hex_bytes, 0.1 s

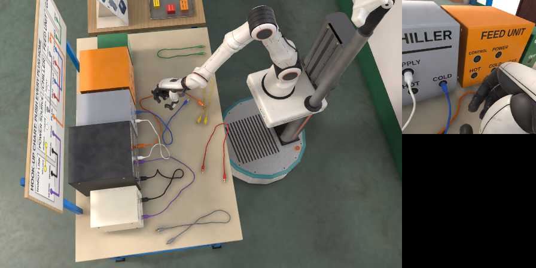R -157 1588 804, -27 89 -37, -81 0 58, 12, tips 25 43 155, 25 91 156, 8 61 105, -14 57 94, -30 56 85. Base. Camera 1683, 2 93 38, 100 -3 0

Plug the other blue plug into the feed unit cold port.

7E67DA7F184880A76BE99800800800800800800800800800800800800800800800800800800
